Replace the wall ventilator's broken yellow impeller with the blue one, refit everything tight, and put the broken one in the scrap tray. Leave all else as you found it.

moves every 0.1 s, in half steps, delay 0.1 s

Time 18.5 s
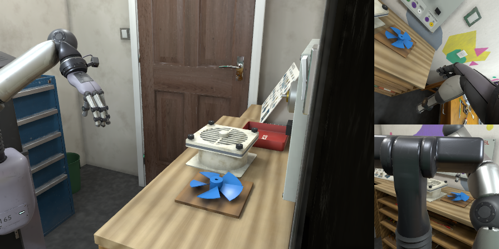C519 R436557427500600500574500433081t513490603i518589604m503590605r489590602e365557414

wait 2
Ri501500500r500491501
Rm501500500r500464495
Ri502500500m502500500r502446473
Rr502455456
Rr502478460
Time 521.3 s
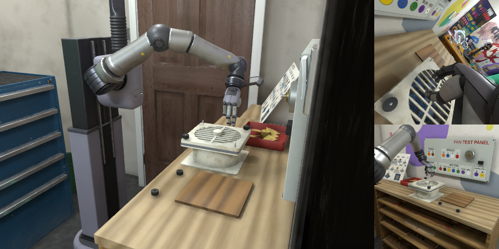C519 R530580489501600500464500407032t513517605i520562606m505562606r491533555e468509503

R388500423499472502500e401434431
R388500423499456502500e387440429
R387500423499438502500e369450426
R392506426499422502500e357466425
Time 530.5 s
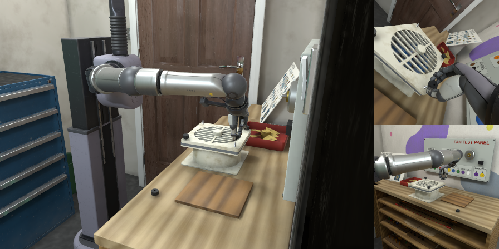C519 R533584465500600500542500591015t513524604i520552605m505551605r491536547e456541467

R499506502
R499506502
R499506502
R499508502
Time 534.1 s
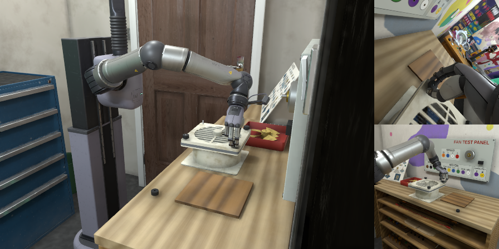C519 R533590465500600500445500417015t512524604i520552605m505552605r491536547e474530490

R499496504500566500500
R499496504500538500500
hold
hold
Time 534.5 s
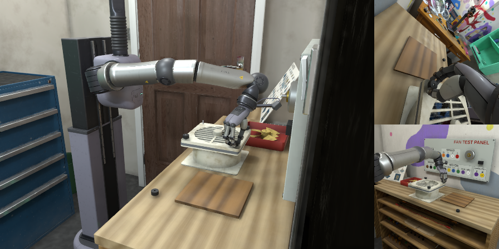C519 R533590465500600501418500443015t512525604i520552605m505552605r491536547e479540497

hold
hold
R498496501498488499500t500507498i499497499m500495498
R498498501500476500500t500501500i500499500m500499500
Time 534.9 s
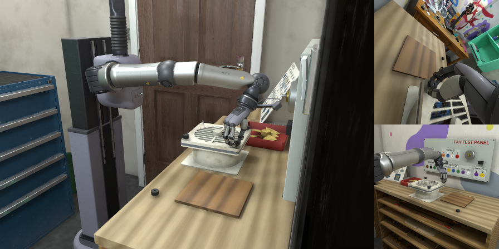C519 R533590465500600500418500443015t512525604i520552605m505552605r491536547e479540497

R498496501500448500500t500499500i500501500m500501500e465438455
R499496502500424500500t499497500i500503500m500503500
R499496502501400498500t499497500i500504500m500504500
R499498502501384498500e428422438
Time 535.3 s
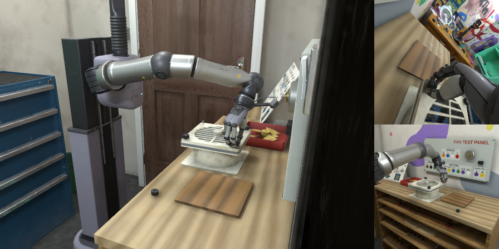C519 R533590465499600500442499419019t512522604i520554605m505554605r491536547e472527489

R497498503502374501500t500499500i500503500m500504500r500500501
R498498506502370501500t500499500i500503500r500499504e414454430
R496498505500368500500
R498500506500370500500r500499504
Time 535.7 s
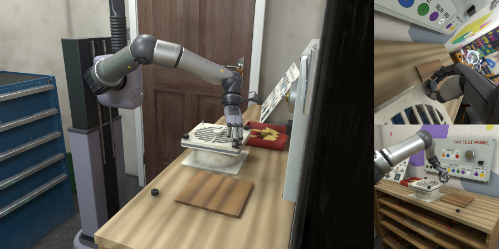C519 R533589465499600500515500401025t512521604i520558605m505558605r491535549e457518477

R498500506500370500500m501501500r500499504e412508430
R499500504502370501500r500499504
R499498504502376499500
R499496502501386498500r500500502
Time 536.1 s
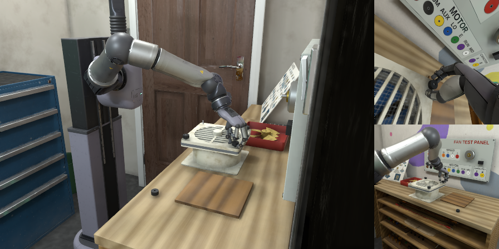C519 R533590465499600500582501443026t512520604i521559605m505559605r491534554e442520465

R500496500499396498500i499500500r500500501e461556460
R500498500499400498500
R500498500500400500500
R500498500500396500500
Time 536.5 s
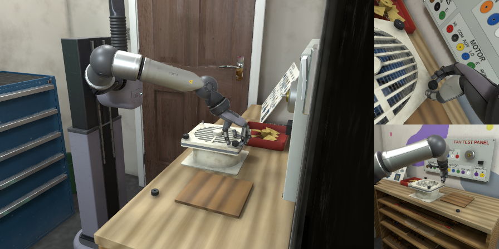C519 R533590465499600500600501505027t512520604i520559605m506559605r491534555e437531459

R499498502500388500500
R501500502501378498500
R501498504501378498500
R500498506503388497500
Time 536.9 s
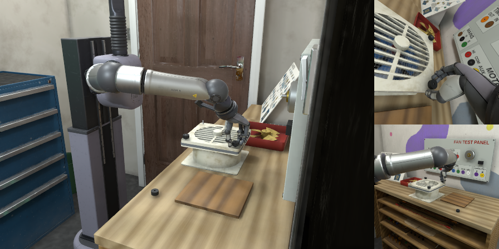C519 R533590465499600500574501567027t512520604i520559605m506559605r491534555e448540462

R499498504501404498500
R497498503501438498500
hold
hold
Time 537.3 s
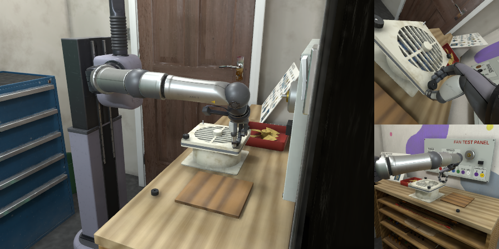C519 R533590465500600501530499595027t512520604i520559605m506559605r491534555e461544471

hold
hold
Rt501504500i500495500m500495500
R499498502499502502500
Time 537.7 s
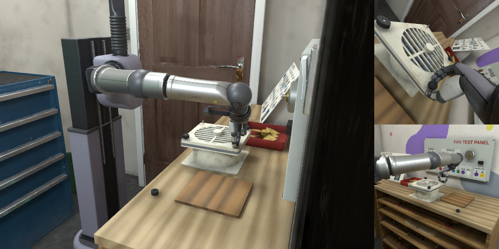C519 R533590465500600500529500596027t512520604i520559605m506559605r491534555e461544471

R499498502500504500500i500495500m500495500
R499498502500510500500t500503500i500495500m500495500
R499498502498538499500t500499500i501500500m499500500e449494461
R499498502498572499500t500505499i500498499m500498499
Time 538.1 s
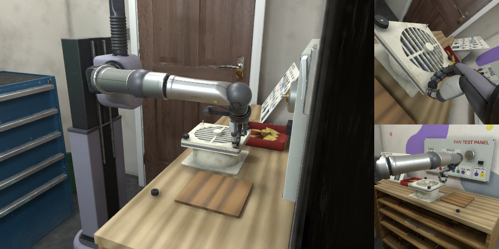C519 R533590465500600500533500594018t513523604i520553606m506554605r491534555e459543468

R498498501498600499500t501510497i499496498m500496498r500500497
R497496503501614498500t501513496i499494498m500494497
R499496504501616498500t502511497e420460467
R499496504501612496500t502511497i499492498m499493497r500500498
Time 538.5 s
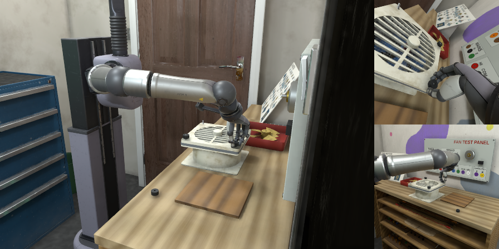C519 R533590465499600499581502559016t512526603i520554605m505554605r491534553e442537459

R499496504501604496500r500500498
R499496504502598499500m500494498r500500498
R499496504502594499500t503511497r500500498
R499496504500594500500e521436535
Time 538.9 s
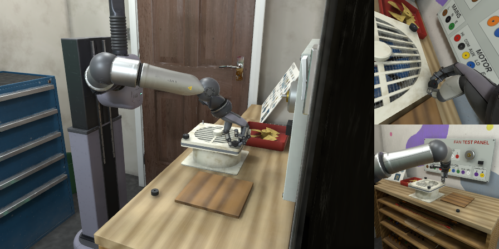C519 R533590465499600500600501499015t511525604i520553605m505553605r491534550e438526461

R499496504500602500500i498494498r500501498
R499496502500612500500
R499496502498620499500e567462558
R499496502498624499500i499493498r500501498
